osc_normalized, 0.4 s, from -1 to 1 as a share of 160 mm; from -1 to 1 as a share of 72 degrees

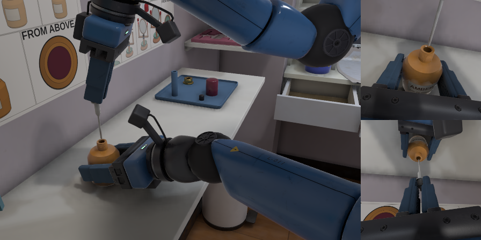R 534 124 171, 28 14 -95, -45 90 0, 10. L 547 126 32, 95 12 -29, 12 -99 0, 59. Base. Camera 173 467 358, 46 -77 -45, -86 -51 -1

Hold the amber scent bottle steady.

[-0.002, -0.001, -0.198, 0.000, 0.000, 0.000, 1.00, 0.000, 0.000, 0.000, 0.000, 0.000, 0.000, -0.05, 0.000, 0.000, 0.000]
